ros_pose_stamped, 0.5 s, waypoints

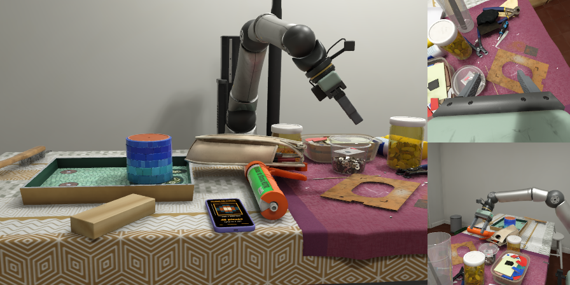R 678 173 926, 15 60 -79, 97 -26 -1, 82. Base. Camera 1712 -269 1070, -98 10 -19, 10 100 0
pose: {position: {x: 0.6778, y: 0.1729, z: 0.9261}, orientation: {x: -0.751, y: -0.575, z: -0.256, w: 0.201}}
gripper: {position: 0.0820}
base: {forward: 0.0000, left: 0.0000, turn_left: 0.000}

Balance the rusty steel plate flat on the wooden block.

pose: {position: {x: 0.7519, y: 0.2035, z: 0.8343}, orientation: {x: -0.728, y: -0.566, z: -0.306, w: 0.237}}
base: {forward: 0.0001, left: -0.0001, turn_left: 0.000}
